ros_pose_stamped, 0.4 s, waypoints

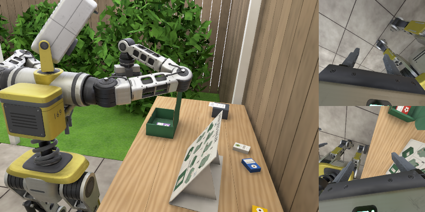R 298 -221 352, 0 -1 -100, 51 -86 1, 110. L 249 76 132, 0 0 -100, -94 -34 0, 70. Base. Camera -757 -548 749, 91 15 -39, 18 -98 5
right_pose: {position: {x: 0.2975, y: -0.2205, z: 0.3523}, orientation: {x: 0.965, y: 0.262, z: 0.001, w: 0.003}}
right_gripper: {position: 0.1097}
left_pose: {position: {x: 0.2490, y: 0.0758, z: 0.1323}, orientation: {x: 0.819, y: -0.574, z: 0.000, w: 0.000}}
left_gripper: {position: 0.0702}
base: {forward: 0.0000, left: 0.0000, turn_left: 0.000}

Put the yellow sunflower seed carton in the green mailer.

right_pose: {position: {x: 0.2971, y: -0.2209, z: 0.3522}, orientation: {x: 0.965, y: 0.262, z: 0.001, w: 0.003}}
left_pose: {position: {x: 0.2490, y: 0.0757, z: 0.1323}, orientation: {x: 0.819, y: -0.574, z: 0.000, w: 0.000}}
base: {forward: 0.0000, left: 0.0000, turn_left: -0.108}
